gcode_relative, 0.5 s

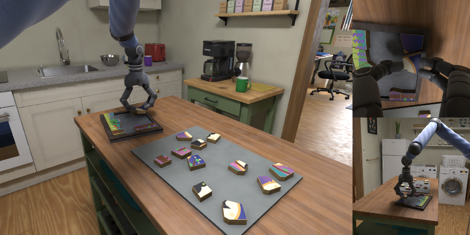R 730 232 49, 3 0 -100, 97 -22 3, 33, tips 0 -28 158, 15 28 160, -15 27 160. Base. Camera 259 -584 403, 60 70 -39, 76 -65 0

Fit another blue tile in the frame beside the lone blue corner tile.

G91 G1 X1.1 Y1.0 Z-11.5 A0.0 B0.0 C0.0 S30.2
